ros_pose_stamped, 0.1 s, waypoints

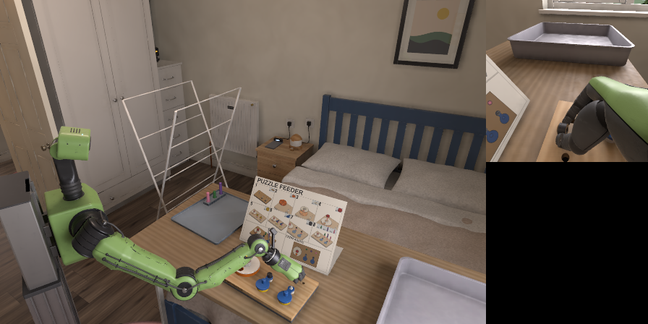R 702 -461 46, 50 14 -85, 27 -96 0, 7, tips 15 30 124, 15 60 126, 7 45 65, -10 42 58. Base. Camera 32 -1176 995, 47 77 -44, 85 -53 -2
pose: {position: {x: 0.7023, y: -0.4609, z: 0.0459}, orientation: {x: -0.954, y: -0.133, z: -0.268, w: 0.036}}
gripper: {position: 0.0071}
thumb: {thumb_x: 0.0151, thumb_y: 0.0305, thumb_z: 0.1242}
index: {index_x: 0.0154, index_y: 0.0604, index_z: 0.1258}
middle: {middle_x: 0.0066, middle_y: 0.0449, middle_z: 0.0649}
ring: {ring_x: -0.0098, ring_y: 0.0424, ring_z: 0.0577}
base: {forward: 0.0000, left: 0.0000, turn_left: 0.000}

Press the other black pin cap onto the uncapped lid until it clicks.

pose: {position: {x: 0.7021, y: -0.4615, z: 0.0434}, orientation: {x: -0.946, y: -0.115, z: -0.299, w: 0.036}}
gripper: {position: 0.0000}
thumb: {thumb_x: 0.0152, thumb_y: 0.0380, thumb_z: 0.1223}
index: {index_x: 0.0164, index_y: 0.0528, index_z: 0.1237}
middle: {middle_x: 0.0065, middle_y: 0.0448, middle_z: 0.0647}
ring: {ring_x: -0.0098, ring_y: 0.0416, ring_z: 0.0583}
